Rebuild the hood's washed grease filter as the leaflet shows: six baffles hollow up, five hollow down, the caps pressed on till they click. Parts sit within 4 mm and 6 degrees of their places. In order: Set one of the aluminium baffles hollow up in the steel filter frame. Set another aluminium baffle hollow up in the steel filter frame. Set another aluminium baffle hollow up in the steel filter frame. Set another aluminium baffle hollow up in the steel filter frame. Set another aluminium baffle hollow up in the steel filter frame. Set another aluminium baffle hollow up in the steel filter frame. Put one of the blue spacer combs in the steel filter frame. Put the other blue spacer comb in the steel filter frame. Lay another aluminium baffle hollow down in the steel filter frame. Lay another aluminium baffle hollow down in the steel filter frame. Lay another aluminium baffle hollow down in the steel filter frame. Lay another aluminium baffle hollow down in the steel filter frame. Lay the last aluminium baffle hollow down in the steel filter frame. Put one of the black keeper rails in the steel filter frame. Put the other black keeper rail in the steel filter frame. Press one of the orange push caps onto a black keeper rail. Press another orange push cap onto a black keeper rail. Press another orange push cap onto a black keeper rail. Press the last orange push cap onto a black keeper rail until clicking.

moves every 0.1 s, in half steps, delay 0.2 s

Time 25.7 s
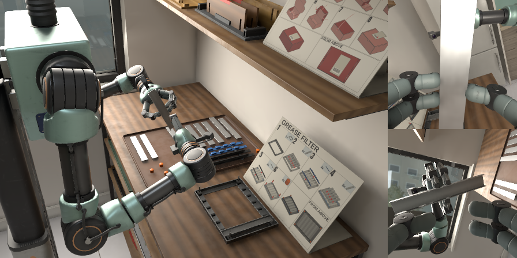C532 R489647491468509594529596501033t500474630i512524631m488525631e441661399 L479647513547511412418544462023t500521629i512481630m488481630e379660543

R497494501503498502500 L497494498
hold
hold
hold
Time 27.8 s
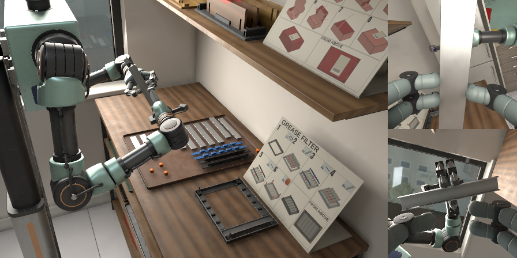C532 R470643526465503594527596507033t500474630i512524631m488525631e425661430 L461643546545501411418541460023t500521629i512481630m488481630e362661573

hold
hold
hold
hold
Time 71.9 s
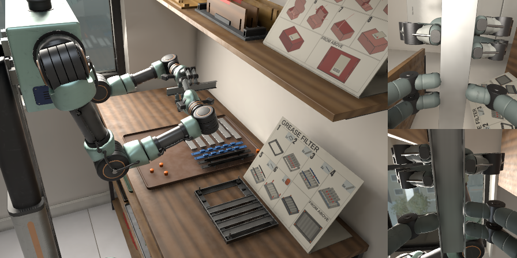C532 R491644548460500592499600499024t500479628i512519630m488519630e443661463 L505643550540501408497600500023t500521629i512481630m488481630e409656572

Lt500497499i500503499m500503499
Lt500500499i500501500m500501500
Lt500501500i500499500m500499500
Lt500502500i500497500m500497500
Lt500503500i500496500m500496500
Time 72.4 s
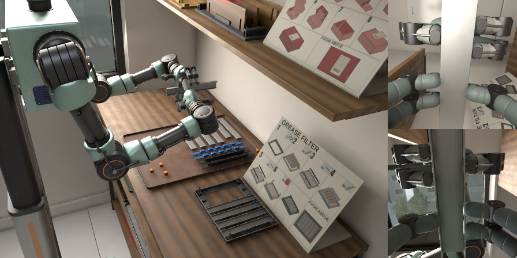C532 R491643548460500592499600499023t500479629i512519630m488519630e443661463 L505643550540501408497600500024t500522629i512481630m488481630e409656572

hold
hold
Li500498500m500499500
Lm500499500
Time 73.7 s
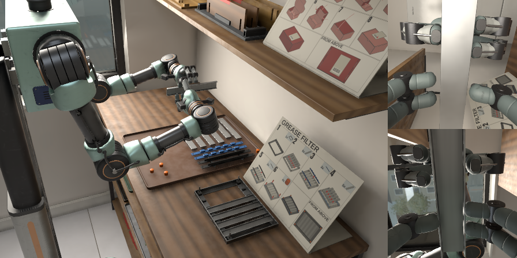C532 R491643548460500592499600499023t500479629i512519630m488519630e443661463 L504643552540501408497600500033t500526629i512475631m488476631e409656573

R501498491 L488498523
hold
R498498496
hold
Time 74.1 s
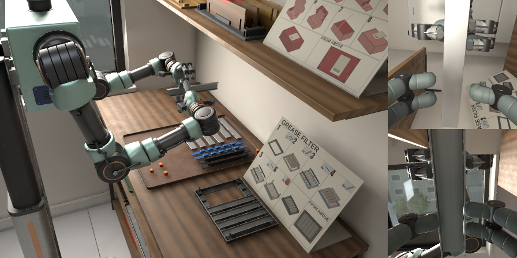C532 R492643546460500592499600499023t500479629i512519630m488519630e444661461 L501643558540501408497600500033t500526629i512475631m488476631e406656579

hold
R498502499 L497502498
R498516499e500518500 L497516498e502516501
R498532499e500536500 L497532498e502534501
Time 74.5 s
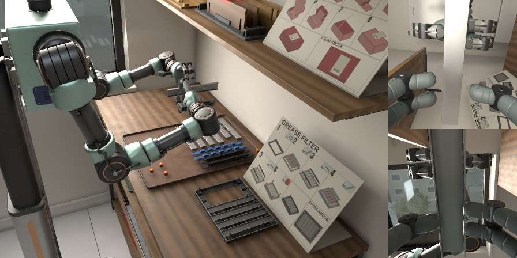C532 R492643546460500592499600499023t500479629i512519630m488519630e444661461 L501643558540501408497600500033t500526629i512475631m488476631e406656579

R498540499e500546500 L498540499e503544502
R498534499e502540501 L500534500e503538502
R498524499e502528501 L498524499e503526502
hold
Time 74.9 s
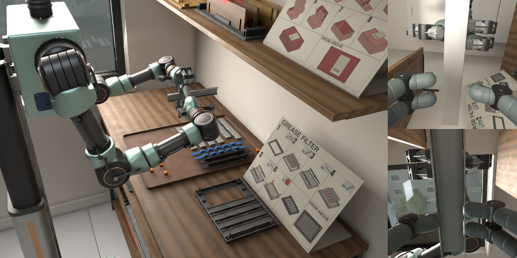C532 R492650546460500592499600499023t500479629i512519630m488519630e444666461 L501649558540501408497600500033t500526629i512475631m488476631e406662579

hold
hold
hold
hold
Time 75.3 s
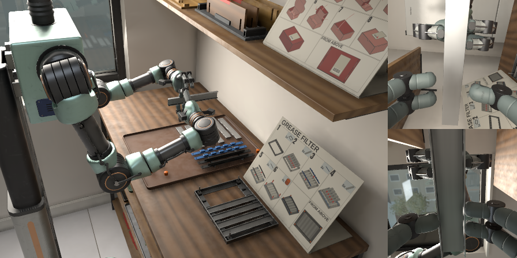C532 R492653546460500592499600499023t500479629i512519630m488519630e444670461 L501652558540501408497600500033t500526629i512475631m488476631e406665579

R505524503487502494500 L508526505505496515500
R515554507472506484500 L520558513513488535500
R529588507453508477500 L530598524522480557500
R539612502439508470500 L534626536527472572500
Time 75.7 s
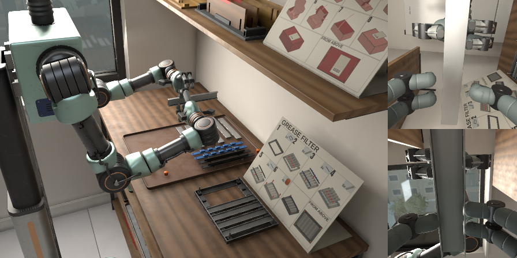C532 R493655546461504592500600496023t500479629i512519630m488519630e444670461 L502654559541503409494600501033t500526629i512475631m488476631e406665579

R549620487430510469500 L527640551530464582500
R556616469425510468500 L517638561533458581500
R559610450424510470500 L502626570535452575500
R560610437424510470500 L492618578537448572500
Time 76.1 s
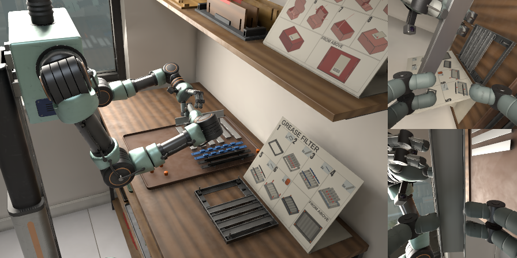C532 R501678546471547583518588457023t500479629i512519630m488519630e447668466 L509680567546541421446583511033t500526629i512475631m488476631e409664579

R556614422423506471500 L481606588537446567500
R552612412424502474500 L473592592541444562500
R548602400421496475500 L465578599545442556500
R542582399423490476500 L461564601548442550500
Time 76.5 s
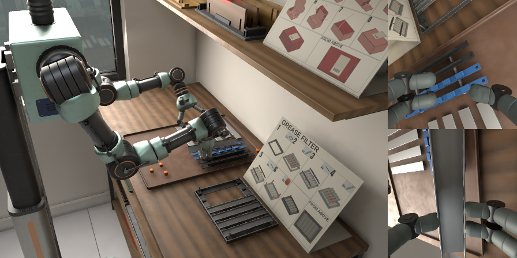C532 R514703533489587547528549417023t500479629i512519630m488519630e449666472 L508707584537579452409542500033t500526629i512475631m488476631e413662579

R524546430449492483500 L461546594545448541500
L468526575536460528500
L480510542523478515500
L491500513511492505500
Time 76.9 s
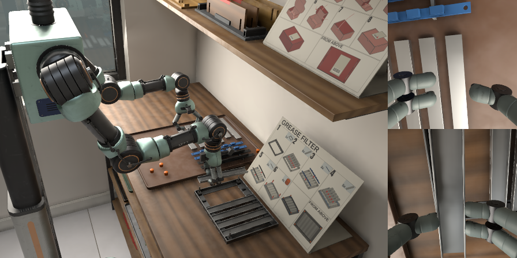C532 R523720513502600501536500407023t500479629i512519630m488519630e450664477 L500722606516598491405512470033t500526629i512475631m488476631e418660578

hold
hold
hold
hold
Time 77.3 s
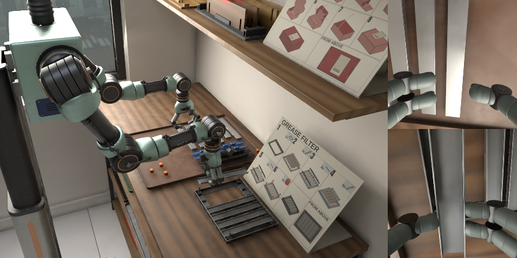C532 R523720513503600500536499407023t500479629i512519630m488519630e450664477 L497723612509600503408509461033t500526629i512475631m488476631e419659578

R502506494496498499500
R503516488491498499500
R506530480486496496500t500507498i500493497m500493497
R507542474482494495500
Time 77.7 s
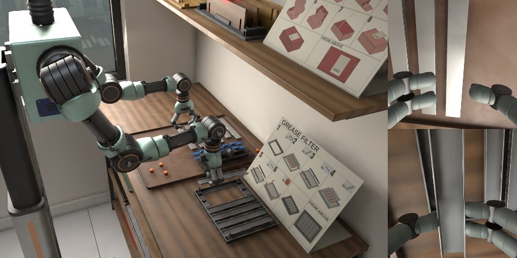C532 R523722512503600498537497407023t500479629i512519630m488519630e450664477 L497723611509600503408510461033t500526629i512475631m488476631e419659578

R507546474481494497500
R509544472482496495500
R505534477484496495500
R504522483488496497500
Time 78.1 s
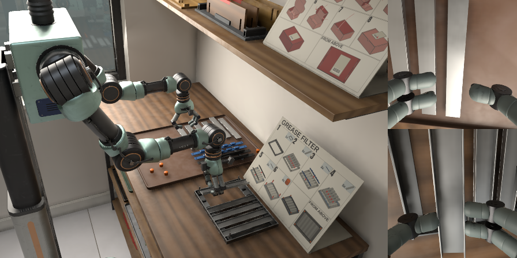C532 R525730507505599485540484410023t500478630i512519630m488519630e452663478 L497723611509600503408510461033t500526629i512475631m488476631e419659578

R500510493
hold
R498498499
hold
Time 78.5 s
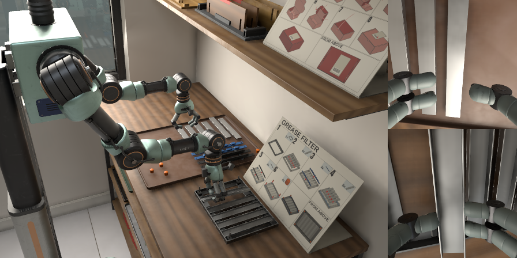C532 R526735504507597478541477412023t500478630i512519630m488519630e454663479 L497723611509600503408510461033t500526629i512475631m488476631e419659578

L498502499
R498498499504500498500 L497518498
R498498499507500497500 L496538499501498503500
R498500499508500495500m500494498 L496554499
R498500499508500495500 L496560499502498501500
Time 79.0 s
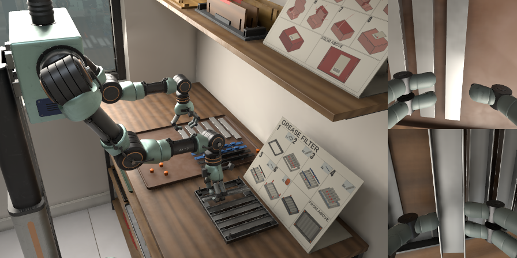C532 R527735504508598480541478412023t500478630i512519630m488519630e453663478 L497726611509600503408509461033t500526629i512475631m488476631e419659578

R498506499506500499500 L494550498
R498510499502500501500 L497530498
R502508501501500503500 L497516498
R503504499 L492508497
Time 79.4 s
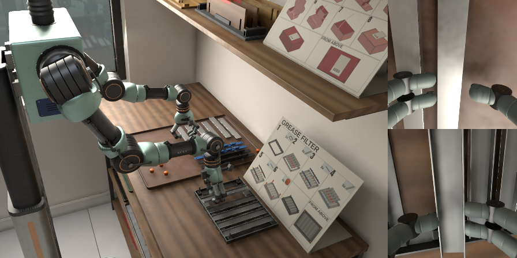C532 R527736504510598484541481411023t500478630i512519630m488519630e451664477 L497738612507600503409508460033t500526629i512475631m488476631e422657579

R504502501 L484502495499498502500
R502502501499500497500 L478500490498498503500
R500504500502500494500 L482502491497500508500
R498506499504500493500 L487504494495502511500
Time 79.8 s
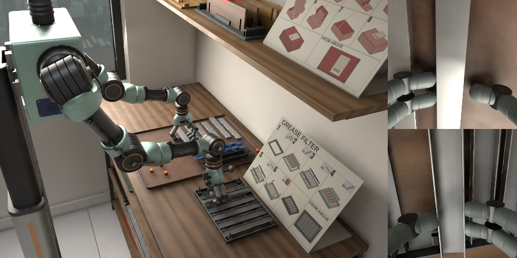C532 R528738505509598484541482411023t500478630i512519630m488519630e454663477 L495740611507600503409507459033t500526629i512475631m488476630e421657579

R498506499503500495500 L495502497496500509500
R498506499502500497500 L496502499498500506500
Lt500500501
R497498498501500498500 Lm500499501
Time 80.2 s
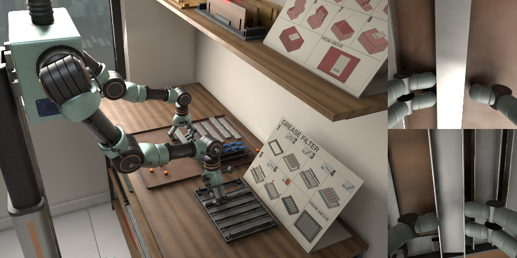C532 R528739505512598486540482410023t500478630i512519630m488519630e452664476 L493741610500600500409501459033t500526629i512476630m488476630e423656579

hold
R498498499
Rt500506497i500495498m500496499 Lt500496501i500504501m500504501
Rt500502499i500498499m500499499 Lt500495500m500505500
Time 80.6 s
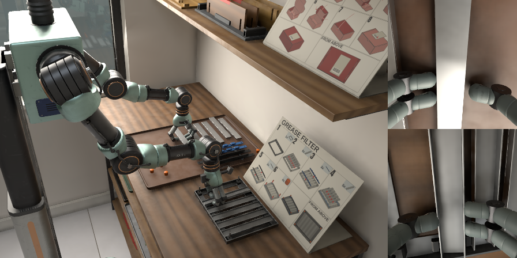C532 R527740505513598486540482410023t500478630i512519630m488519630e451665476 L493741610500600500408500460033t500526629i512476630m488476630e424655580

Rt500499500i500501500m500501500 L497502498i500505500
Rt500498500i500502500m500502500 Lt500497500i500505500m500505500
Rt500497500i500503500m500503500 Lt500501500i500501500m500501500
Rt500497500i500503500m500503500 Lt500498498i500502499m500502499
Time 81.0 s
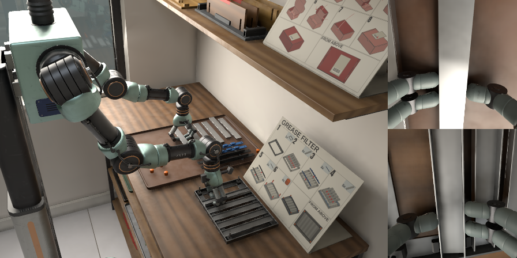C532 R528740505513598486540482410026t500477630i512520630m488520630e451664476 L493740610500600500408500460026t500522630i512479630m488480631e424655580

Ri500503500m500503500 Lt500495497i500504498m500504498
Lt500494497m500505498
Lt500493497i500506498m500506498
Lt500494498
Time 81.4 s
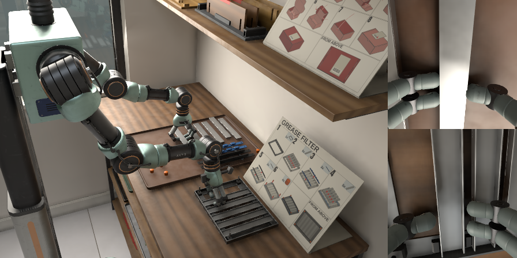C532 R528740505513598486540482410032t500474630i512523630m488523630e451664476 L493741610500600500408500460024t500522629i512480630m488481630e424655580

hold
Rm500501501
hold
R498496499
R498494499m500501500
R498488499
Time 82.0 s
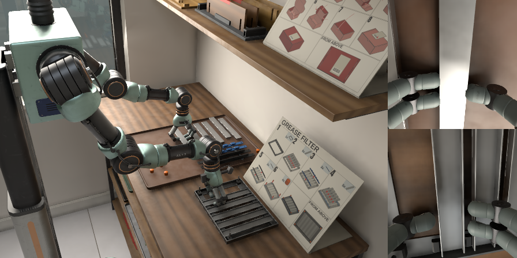C532 R528740505513598486540482410033t500474630i512524630m488524630e451665476 L493741610500600500408500460023t500521629i512481630m488481630e424655580

R499478497
R503452492t500501500 L497498498
R506430487 L497492498
R505428484i500501500 L497474498
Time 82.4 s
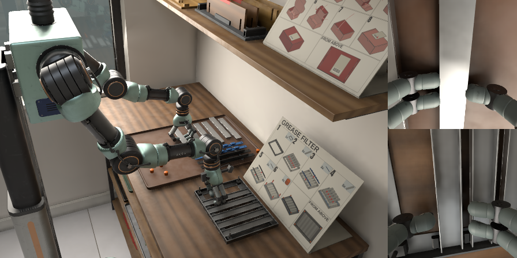C532 R528737505513598486540482410034t500474630i512524630m488524630e451665476 L493741610500600500408500460023t500521629i512481630m488481630e424655580

R504440486 L498450499498498499500
R501464496502500501500 L503426495497496498500
R496488509508500505500 L511410486492492495500
R482502536526498512500 L535408461479478484500
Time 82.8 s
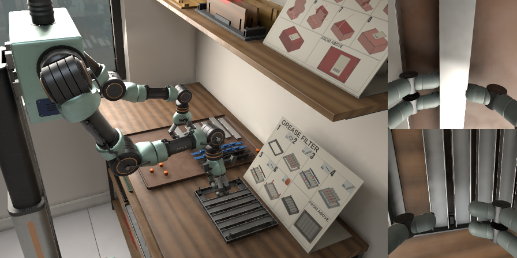C532 R529724502513598486540482410033t500475630i512524631m488524630e449666475 L493736610500600500409500459023t500521629i512481630m488481630e422657579

R471506560540498519500 L556414436463464476500
R461500575551498524500 L566420414448454473500
R459488581556498527500 L565418404438448479500
R458472580558498528500 L557416398427448488500
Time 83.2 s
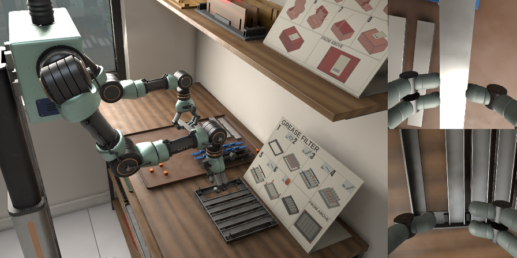C532 R526723509506600503542500409033t500475630i512525631m488525630e451666473 L500718602511598486416502446023t500521629i512481630m488481630e420658578

R458458580560498529500 L546414396420450495500
R462444573560498529500 L532420406420458505500
R464432567561498530500 L522424412417462513500
R467420558561500530500 L514428423416468522500
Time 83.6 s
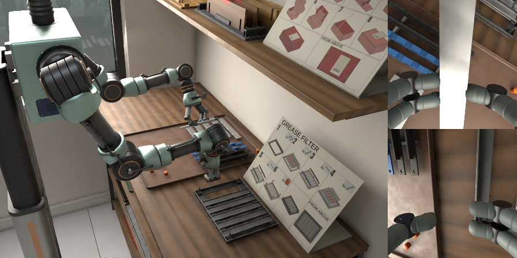C532 R516717529484588546538548421033t500475630i512525631m488525630e453666468 L514699578534577446443471423023t500521629i512481630m488481630e420658578

R472410546560500529500 L508432433418474528500
R477400535560498529500 L503432447420480531500
R483392527560498529500 L501432458419482536500
R489388514560500529500 L500436471423488538500
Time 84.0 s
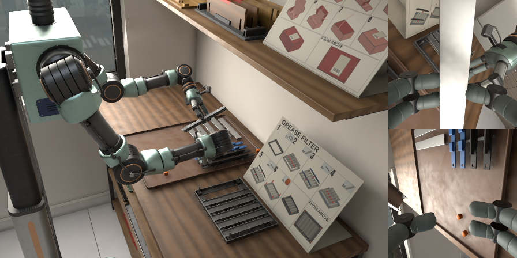C532 R510699542468556577524583450033t500475630i512525631m488525630e455666464 L517683562539542418468423445023t500521629i512481630m488481630e421658578

R492388505556500527500 L499444483429492535500
R491402506549500524500 L499458490448494526500
R490426515536498518500 L498476496471496515500
R488460523520500510500 L497488498488500504500
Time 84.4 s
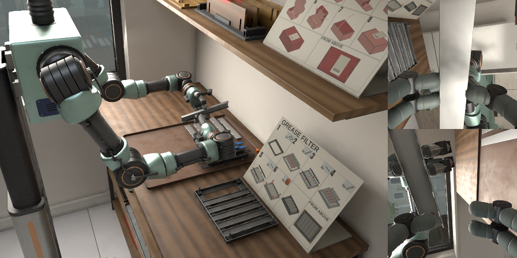C532 R508678545461519590509598483033t500475630i512525631m488525630e457666461 L517671557539510409492401486023t500521629i512481630m488481630e421657579

R486484525508500503500
R489496517 L497498501500500500500
hold
hold
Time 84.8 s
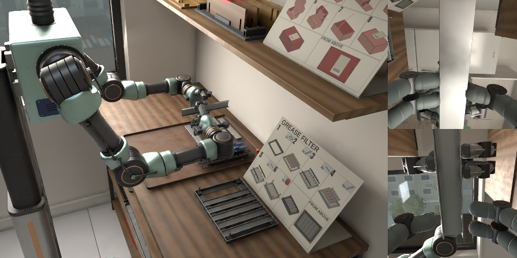C532 R506668549460501592500600499033t500475630i512525631m488525630e456666463 L517668556540500408498400500023t500521629i512481630m488481630e421658578

hold
hold
R496498507503500502500
R492498516505500503500
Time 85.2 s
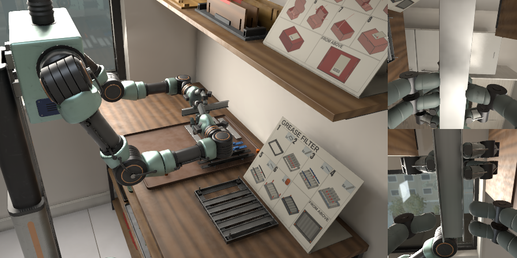C532 R505668550460501592500600499033t500475630i512525631m488525630e456666464 L517668556540500409499400499023t500521629i512481630m488481630e421658578

R491496521
R490498520
hold
hold
